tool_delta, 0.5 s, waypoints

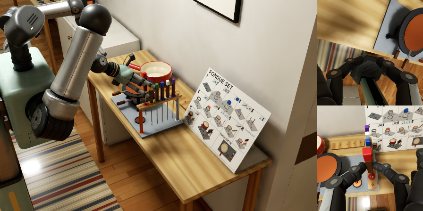R -75 841 1335, 72 59 36, 45 -1 -89, 9, tips 0 -15 145, 23 87 140, 0 11 147, -23 87 140. L -306 933 1697, 32 94 -9, 67 -30 -68, 21, tips 0 20 145, 23 -103 129, 0 -19 147, -23 -102 129. Base. Camera 1135, 0 59 81, 100 1 0

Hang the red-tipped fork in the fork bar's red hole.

R442499542500500500491t500504499i500499500m500494498r500500500 L500500500500500500501t500500500i500500500m500501500r500500500 B500500500
